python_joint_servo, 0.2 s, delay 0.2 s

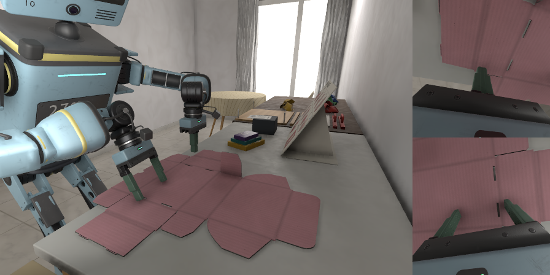R joints 92 29 -82 120 40 -93 82, 477 -76 18, 45 3 -89, 6 -100 0, 99. L joints 103 43 -82 112 78 -91 66, 465 185 39, 0 0 -100, -4 -100 0, 0. Torso joints 383. Base. Camera 865 -516 331, -43 86 -30, 90 44 0
right.servo_j([1.607, 0.509, -1.433, 2.087, 0.706, -1.620, 1.425])
right.gripper.move(0.099)
left.servo_j([1.796, 0.755, -1.437, 1.956, 1.361, -1.593, 1.149])
left.gripper.move(0.000)
torso.move(0.383)
base.move(0.000, 0.000, 0.000)

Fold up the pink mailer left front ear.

right.servo_j([1.593, 0.513, -1.443, 2.074, 0.711, -1.597, 1.412])
left.servo_j([1.745, 0.875, -1.477, 2.085, 1.314, -1.540, 1.169])
